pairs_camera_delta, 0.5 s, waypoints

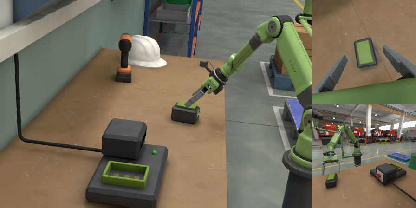R 145 -19 1813, -67 58 47, 34 -33 88, 104. Camera 744, 7 -92 -37

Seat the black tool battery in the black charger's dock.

position x=-12 y=+18 z=+11 rotation rx=+0.0 ry=+0.0 rz=+0.0
